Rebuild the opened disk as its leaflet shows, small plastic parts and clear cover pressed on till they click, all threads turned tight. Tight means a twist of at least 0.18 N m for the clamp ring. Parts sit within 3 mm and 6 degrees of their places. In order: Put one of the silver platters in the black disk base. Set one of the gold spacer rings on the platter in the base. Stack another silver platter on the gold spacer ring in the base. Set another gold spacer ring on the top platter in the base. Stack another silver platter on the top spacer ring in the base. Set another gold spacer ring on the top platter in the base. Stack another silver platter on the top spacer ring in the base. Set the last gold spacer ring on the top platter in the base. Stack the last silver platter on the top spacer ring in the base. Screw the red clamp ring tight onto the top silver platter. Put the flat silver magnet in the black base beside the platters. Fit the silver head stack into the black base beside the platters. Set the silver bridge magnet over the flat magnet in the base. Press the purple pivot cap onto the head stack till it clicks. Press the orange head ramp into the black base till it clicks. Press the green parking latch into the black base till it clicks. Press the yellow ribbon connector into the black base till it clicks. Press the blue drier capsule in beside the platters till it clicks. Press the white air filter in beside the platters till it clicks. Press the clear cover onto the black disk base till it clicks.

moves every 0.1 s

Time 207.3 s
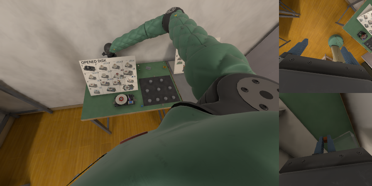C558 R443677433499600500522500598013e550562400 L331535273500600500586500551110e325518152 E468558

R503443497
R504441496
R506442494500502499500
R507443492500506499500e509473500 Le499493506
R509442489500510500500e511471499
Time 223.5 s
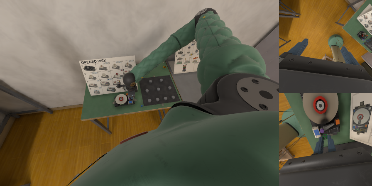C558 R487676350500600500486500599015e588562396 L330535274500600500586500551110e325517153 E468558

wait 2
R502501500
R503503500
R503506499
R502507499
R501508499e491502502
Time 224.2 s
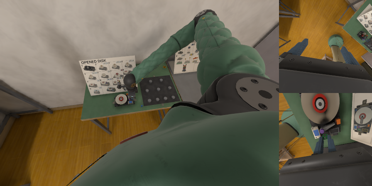C558 R487679350500600500487500599015e588564396 L330535274500600500586500551110e325517153 E468558

R501507500e491501502
R500505500e494504501
R501505500e495506500
R501503500500500500500
R502503500
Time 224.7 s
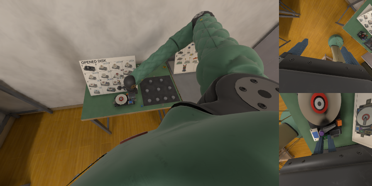C558 R487682350500600500486500599015e587565396 L330535274500600500586500551110e325518153 E468558

hold
hold
R502500499500500500510
R502500499500500500506
hold
hold
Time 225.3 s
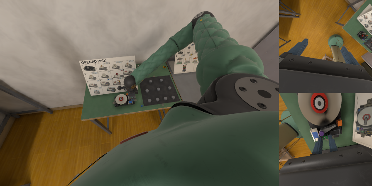C558 R487683350500600500486500599021e587565396 L330535274500600500586500551110e325517153 E468558

hold
R501498500
R501496500
R500495500
R500495499
hold
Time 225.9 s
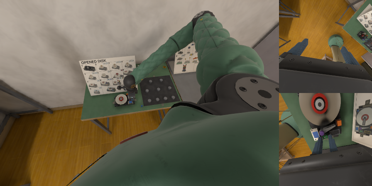C558 R487681350500600500486500599021e587565396 L330535274500600500586500551110e325518153 E468558

hold
R501499500
hold
R501499500500500500479
hold
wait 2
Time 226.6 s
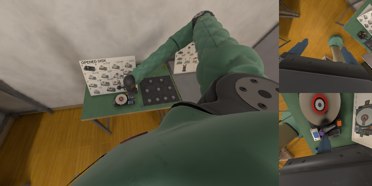C558 R487681350500600500486500599000e587565396 L330535274500600500586500551110e325518153 E468558

hold
R501501500
R501504500
R502506499
R502506499
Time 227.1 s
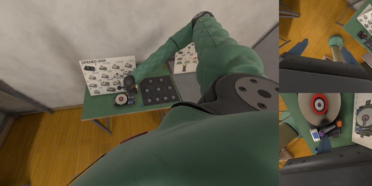C558 R486682350500600500486500599000e587565396 L330535274500600500586500551110e325518153 E468558

R502508499
R502511499
R502514499
R502516499
R502517499
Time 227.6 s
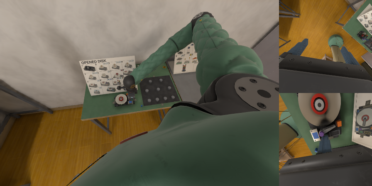C558 R486683351500600501486499599000e586566397 L330535275500600500586500551110e324517155 E468558

hold
hold
R502515499
R502513499e492506501
R502506499e494502501
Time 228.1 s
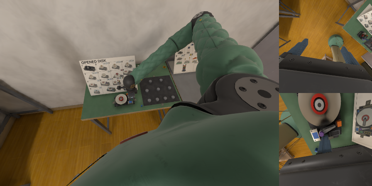C558 R486682351500600500486500599000e586565397 L330535275500600500586500551110e325517155 E468558

R503498500e499497501
R508486506500501500500e509489499
R514475513500502500500
R524473523500504500500
R531479531500505501500
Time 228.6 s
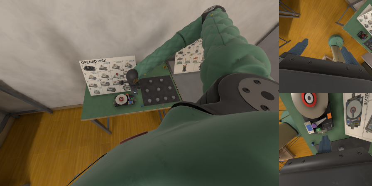C558 R494674357500600500490500600000e596559393 L331535274500600500586500551110e325517153 E468558

R537485539500506501500e554496478
R539490543500507500500e552500476
R540495544500507499500e544497478
R538497545501508500500e536493480
R538498545501508500500e534494480
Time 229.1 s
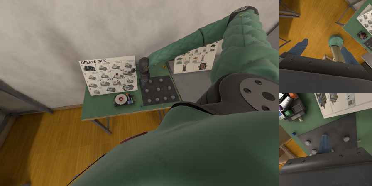C558 R512670380500600500503500600000e622556381 L330535274500600500586500551110e324518153 E468558

R539498544500509500500e529495481
R538500542500509500500e525496483
R538501543500509500500e519497486
R537503544500509500500
R537504546501510500500
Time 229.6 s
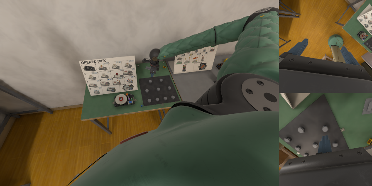C558 R532671403500600499520501598000e637554370 L330535274500600500586500551110e324518153 E468558

R536504544501510499500
R536503545501509499500
R536503545500509500500e501499499
R536503545500509500500
R536502545501508500500
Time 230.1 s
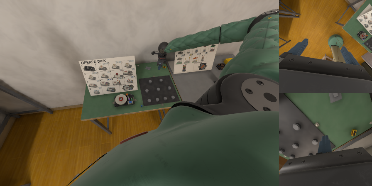C558 R551674427500600499536501593000e641554366 L330535274500600500586500551110e324518153 E468558

R535504543501507500500
R534507543501507500500
R530509539500506500500e487503511
R526512532500505500500e486503512
R519513525501503500500e486504512
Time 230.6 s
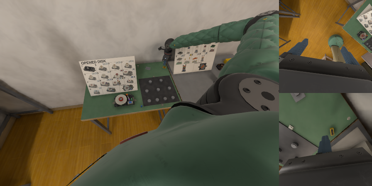C558 R567679446499600499546501589000e640555367 L330535274500600500586500551110e324517153 E468558

R514515517501502499500
R508512511501502499500
R505509504
R502506500
hold
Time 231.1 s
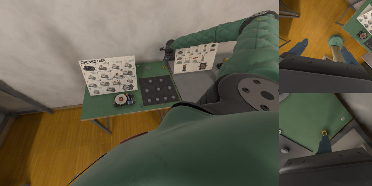C558 R571684451500600500547500588000e637556370 L330534274500600500586500551110e324517153 E468558

hold
hold
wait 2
R499498499
R498498499
hold
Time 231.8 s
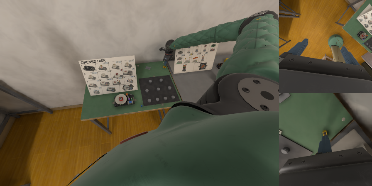C558 R570684451500600500547500588000e636557370 L330534274500600500586500551110e324517153 E468558

hold
hold
R501501498500500500526
R501505498
R500509498
R500510499
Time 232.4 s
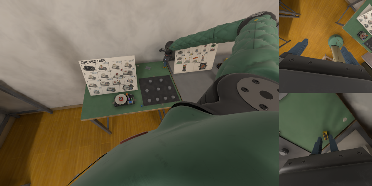C558 R570688451500600500547500588026e635557371 L330534274500600500586500551110e324517153 E468558

R500509499
R500509499
R500506499
R500504499
hold
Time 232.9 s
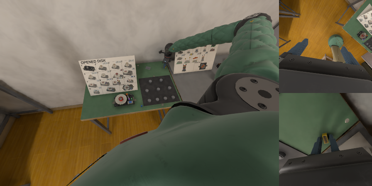C558 R570692451500600500547500588026e633559372 L330534274500600500586500551110e324517153 E468558

hold
hold
R500499498500500500474
hold
R500498499
hold
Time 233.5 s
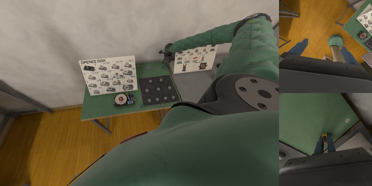C558 R570692451500600500547500588013e633559372 L330535274500600500586500551110e324517153 E468558

hold
hold
R501496499
R501491499
R499482497500498500500
R495472494500493500500
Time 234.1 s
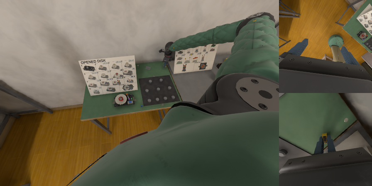C558 R570687450500600500545500589013e635558371 L330534274500600500586500551110e324517153 E468558

R490466487500486500500e507488495
R483465479500479500500
R473469470500475500500
R467480463500474500500
R462488458500473500500
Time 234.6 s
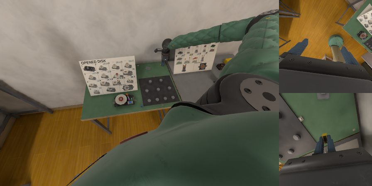C558 R557674437500600501507499600013e640554367 L330535274500600500586500551110e324518153 E468558

R462495457499473500500e491499508
R462498456499473500500e487499511
R462498457499473501500e487500511
R462499456499473501500e483499514
R461499455500473500500
